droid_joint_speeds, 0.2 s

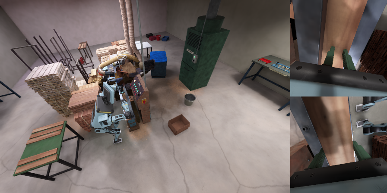R joints 121 7 -87 105 89 -95 7, 393 43 92, 0 -2 -100, -100 -3 0, 76. L joints 98 88 -76 111 -94 80 -66, 405 490 20, 0 -1 -100, -100 -1 0, 24. Torso joints 318. Base. Camera 483 -1296 1660, 16 68 -71, 95 -30 -8

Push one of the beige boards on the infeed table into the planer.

[-0.05, -0.26, -0.05, -0.18, -0.07, 0.03, 0.08, 0.40, -0.08, 0.10, 0.07, -0.59, 0.16, -0.06, -0.70, 0.76, 0.000, 0.000, 0.000, 0.00]
